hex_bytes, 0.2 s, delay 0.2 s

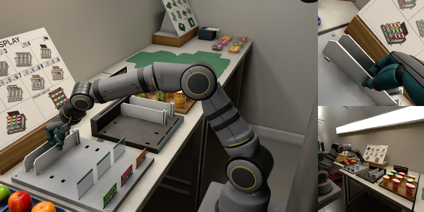R -300 544 800, 0 100 0, -91 0 41, 0, tips 13 34 105, 18 46 105, 3 46 106. Base. Camera 1401, 1 45 89, 100 -2 0

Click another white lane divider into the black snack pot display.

74079A6657F27FA929FFF800800800800800800800800800800800800
